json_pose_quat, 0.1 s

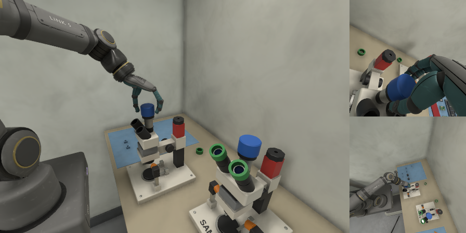R 395 67 1078, 1 0 -100, 87 -49 1, 51, tips 13 7 105, 18 71 106, 3 70 106. Base. Camera 258 -405 1284, 40 81 -44, 89 -45 -1
{"arm": {"position": [0.395, 0.067, 1.078], "rotation": [0.005, 0.863, 0.505, 0.005], "gripper": 0.051, "thumb": [0.013, 0.007, 0.105], "index": [0.018, 0.071, 0.106], "middle": [0.003, 0.070, 0.106]}, "base": [0.000, 0.000, 0.000]}

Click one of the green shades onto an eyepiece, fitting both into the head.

{"arm": {"position": [0.396, 0.067, 1.080], "gripper": 0.053, "thumb": [0.013, 0.005, 0.105], "index": [0.018, 0.073, 0.106], "middle": [0.003, 0.073, 0.106]}}
